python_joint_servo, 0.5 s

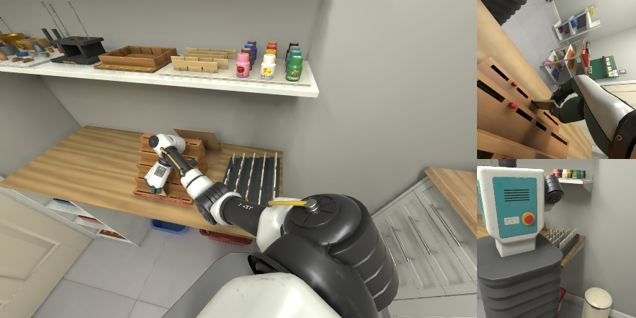R joints 44 -1 61 45 -103 -121, 581 -88 86, 38 26 -89, -56 83 0, 1, tips 15 38 124, 24 55 125, 7 53 125, -10 43 56, -22 42 51. Torso joints 441. Base. Head -45 46. Camera 51 -60 686, 49 -49 -72, -70 -71 0
arm.servo_j([0.775, -0.018, 1.070, 0.790, -1.790, -2.108])
arm.gripper.move(0.001)
arm.move_thumb(0.015, 0.038, 0.124)
arm.move_index(0.024, 0.055, 0.125)
arm.move_middle(0.007, 0.053, 0.125)
arm.move_ring(-0.010, 0.043, 0.056)
arm.move_little(-0.022, 0.042, 0.051)
torso.move(0.441)
base.move(0.000, 0.000, 0.000)
head.move(-0.781, 0.798)

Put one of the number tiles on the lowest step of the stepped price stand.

arm.servo_j([0.807, -0.022, 1.008, 0.780, -1.814, -2.203])
arm.gripper.move(0.000)
arm.move_thumb(0.014, 0.049, 0.120)
arm.move_index(0.023, 0.051, 0.124)
arm.move_middle(0.006, 0.047, 0.122)
arm.move_ring(-0.011, 0.044, 0.055)
head.move(-0.779, 0.798)
